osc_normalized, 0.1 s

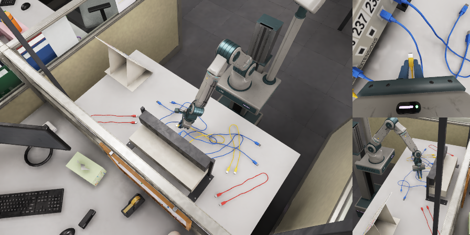R 567 -111 60, 24 -34 -91, -83 -56 -1, 13. Base. Camera 1088 348 1431, -35 -33 -88, -63 77 -4

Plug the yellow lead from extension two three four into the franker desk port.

[-0.018, 0.001, 0.126, 0.000, 0.000, 0.000, 1.00, 0.000, 0.000, 0.000]
